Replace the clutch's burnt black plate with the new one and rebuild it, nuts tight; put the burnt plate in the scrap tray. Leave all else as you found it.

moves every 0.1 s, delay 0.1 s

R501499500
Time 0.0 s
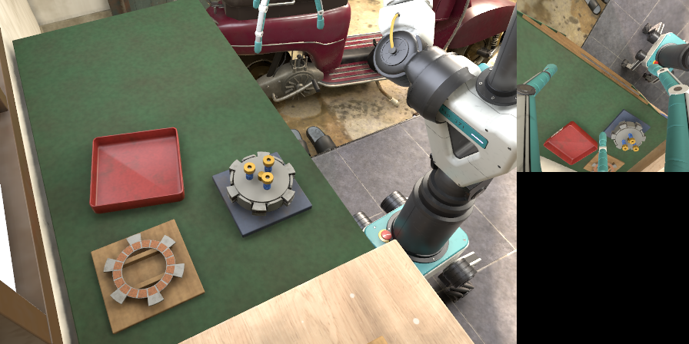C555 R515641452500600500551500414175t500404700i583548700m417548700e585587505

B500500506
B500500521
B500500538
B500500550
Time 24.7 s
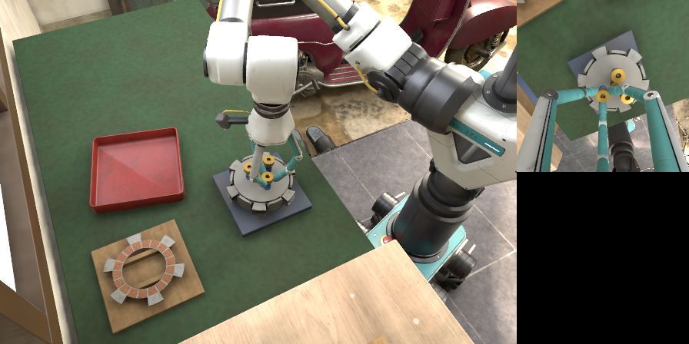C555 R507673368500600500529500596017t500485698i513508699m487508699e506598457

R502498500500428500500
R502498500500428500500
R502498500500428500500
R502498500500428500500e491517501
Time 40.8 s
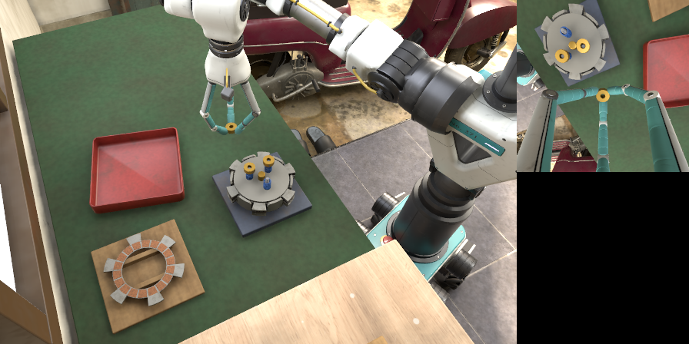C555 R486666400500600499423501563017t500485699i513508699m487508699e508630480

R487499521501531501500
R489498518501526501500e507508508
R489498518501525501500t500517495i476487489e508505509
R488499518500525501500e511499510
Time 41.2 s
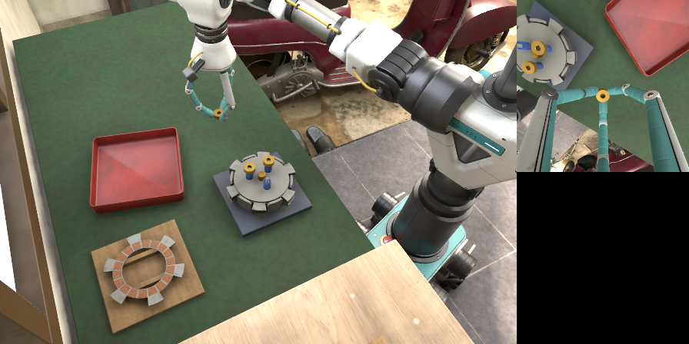C555 R480666408500600500452500588017t500485699i513508699m487508699e510633483

R488502518500528500500e511499511
R487503520500532500500e511500511
R487505521500535500500e514498514
R487508521500537501500e522481517
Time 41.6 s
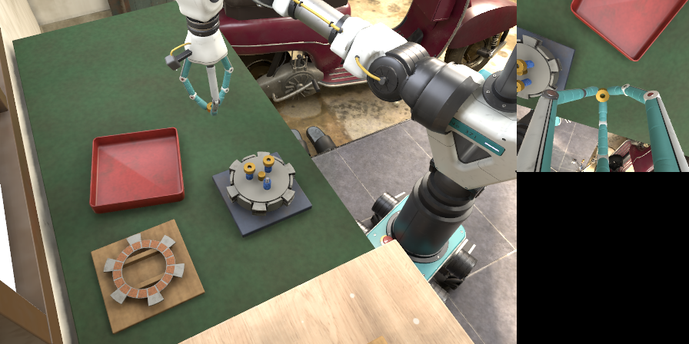C555 R476667414500600500482500598017t500485699i513508699m487508699e514632486

R487516520501546501500e535452519
R488525520501558501500e538445516
R491537515500567500500e530459511
R495547509499570501500
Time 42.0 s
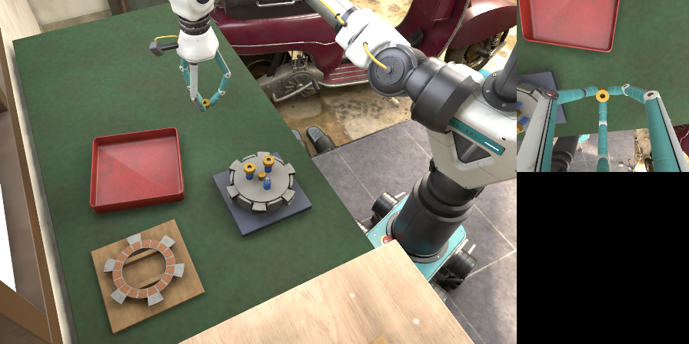C555 R471673421500600501540499592017t500485699i513508699m487508699e525617491

R498549504499563501500
R501545502500553501500
R502535500500535500500
R502525499
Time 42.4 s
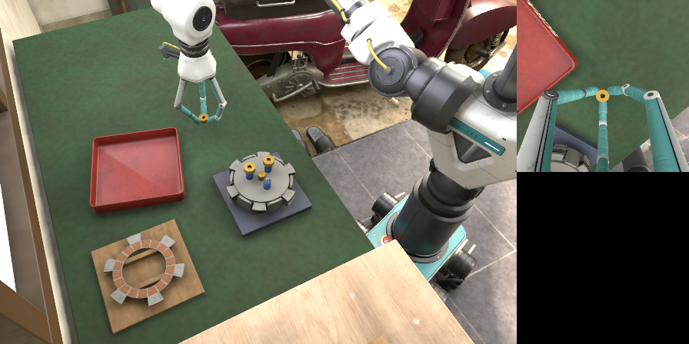C555 R470690423500600501590500543017t500485699i512508699m487508699e527614492

R501514499
hold
hold
hold
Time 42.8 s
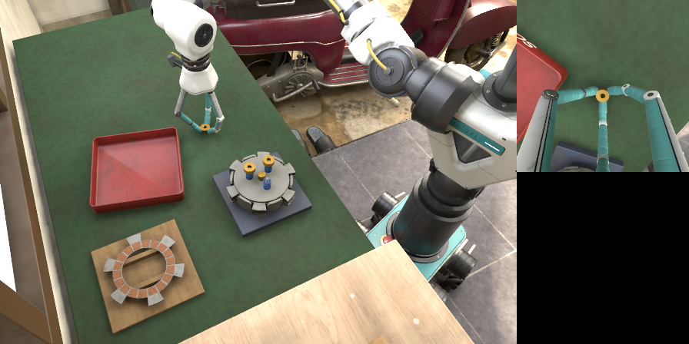C555 R470696423500600500594500534017t500485699i513508699m487508699e527614492

R502498500
hold
Rt500510497i487492495m513492495
Rt500501500i499499500m501499500
Rt500499500i501500500m499500500
Rt500499500i501501500m499501500
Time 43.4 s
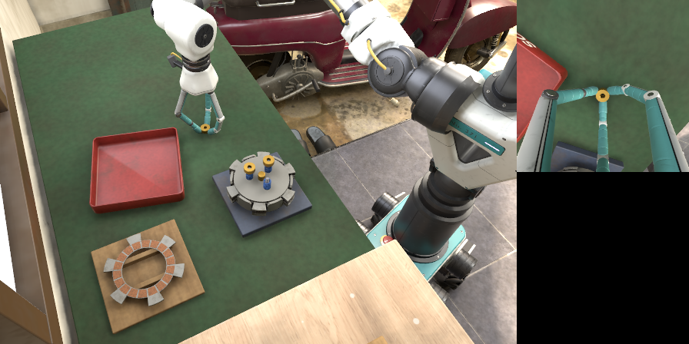C555 R470696423500600500594500535020t500484699i514508699m486508699e527614492

Rt500498500i501501500m499501500
Rt500498500i502501500m498501500
Rt500494500i505503500m495503500
Ri505503500
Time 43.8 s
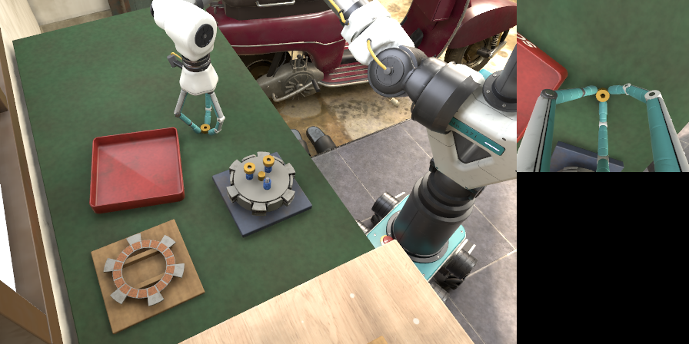C555 R470696423500600500594500535025t500481699i516509700m484510699e527614492

Ri504502500
hold
R501494500500501500500
R501483500
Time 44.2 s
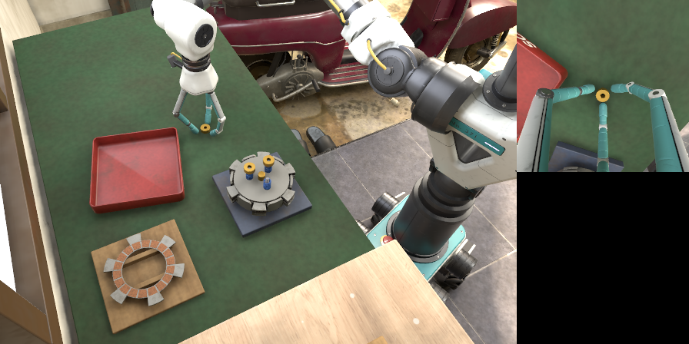C555 R470695423500600500594500535034t500476699i520512700m480512699e527614492

R501466500499503500500
R502449500499507500500
R505439497500511500500
R511439490500514500500
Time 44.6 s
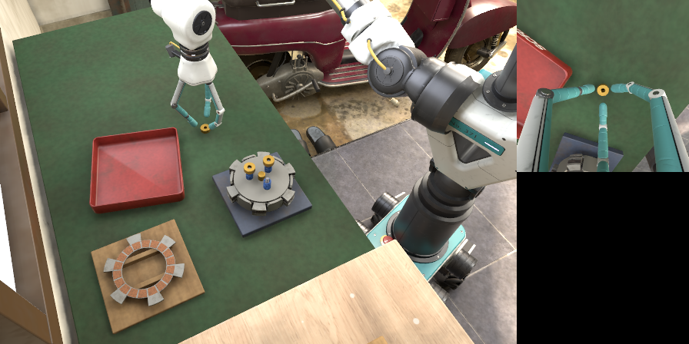C555 R470684423500600500596500529035t500476699i520512700m480512699e529610491

R520448479500515500500
R532462466500516500500
R542477456500515500500
R547489450500514500500
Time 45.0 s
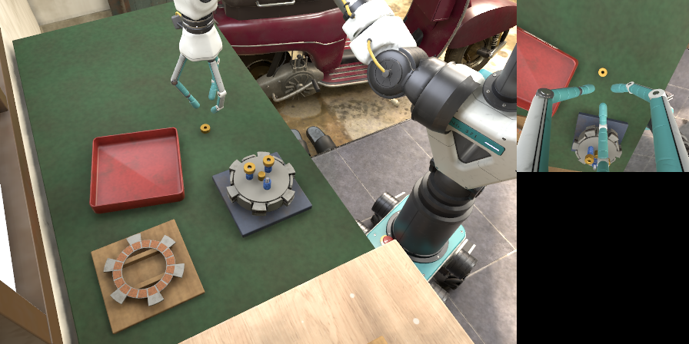C555 R477667415500600500599500512035t500476699i520512700m480512699e529601487

R549495448500514500500
R550498448500514500500
R550499447499514499500
R549499448499513499500
